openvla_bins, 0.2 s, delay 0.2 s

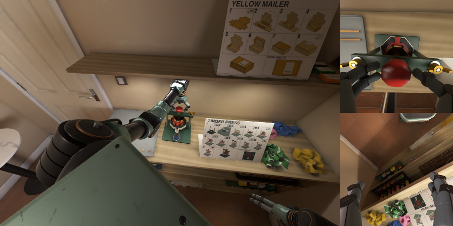R 446 435 509, 17 51 85, -75 -49 44, 126, tips 0 -75 146, 12 74 147, -12 74 147. L 68 -22 844, 0 67 74, 99 11 -10, 60, tips 0 39 138, 12 -38 138, -12 -38 138. Base. Head 41 48. Camera 1705, 0 -67 -74

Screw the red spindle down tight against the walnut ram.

128 128 128 128 128 128 255 128 128 128 128 128 128 128 128 128 128 129 128 128 100 97 96 128 128 128 128 131 128 128 131 128 128 128 128 128 128
